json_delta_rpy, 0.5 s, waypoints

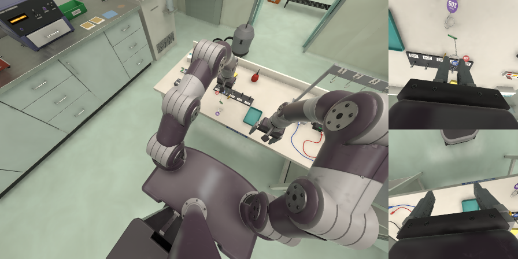R 398 -122 148, 0 0 -100, 0 100 0, 94. L 592 180 134, 19 0 -98, 1 100 0, 24. Camera -5 33 766, 37 23 -90, 53 -85 0

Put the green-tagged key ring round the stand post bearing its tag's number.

{"right": {"position": {"x": 0.1, "y": -0.1, "z": -0.2}}, "left": {"position": {"x": 63.4, "y": -78.0, "z": -24.7}, "rotation": {"roll": -1.7, "pitch": -13.9, "yaw": -3.1}, "grip": 0.22}}
